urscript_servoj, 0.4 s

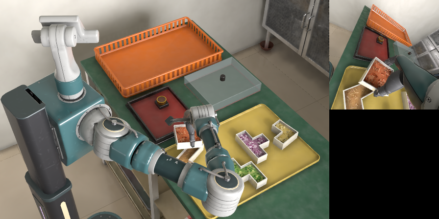R joints 75 74 -89 130 77 -46 2, 406 -138 101, -1 0 -100, 57 82 0, 85, tips 15 -2 126, 24 99 126, 6 98 126, -10 42 56, -22 42 51. Torso joints 632. Base. Camera -368 -899 1338, 46 53 -72, 74 -67 -2
servoj([1.3155, 1.2842, -1.5578, 2.2691, 1.3472, -0.8008, 0.0424])
rq_move(28)
set_thumb([0.015, -0.002, 0.126])
set_index([0.024, 0.099, 0.126])
set_middle([0.006, 0.098, 0.126])
set_ring([-0.010, 0.042, 0.056])
set_little([-0.022, 0.042, 0.051])
set_torso([0.632])
set_base([0.000, 0.000, 0.0000])

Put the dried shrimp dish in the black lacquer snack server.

servoj([1.3201, 0.9521, -1.5389, 2.1888, 1.2518, -0.8781, 0.1781])
rq_move(68)
set_thumb([0.017, 0.035, 0.125])
set_index([0.023, 0.080, 0.128])
set_middle([0.006, 0.080, 0.125])
set_ring([-0.010, 0.042, 0.057])
set_little([-0.022, 0.041, 0.052])
